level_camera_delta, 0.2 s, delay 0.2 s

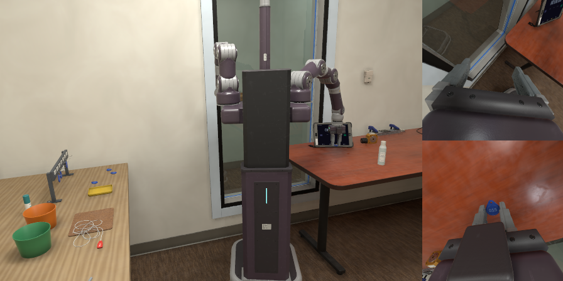R 789 605 1909, -1 100 -2, -100 -1 1, 31. L 154 391 2022, 47 70 54, 72 4 -69, 94. Base. Camera 710, -1 27 96, 100 5 0

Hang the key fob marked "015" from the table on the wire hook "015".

R459470494500465502496 L500500500 B500500500
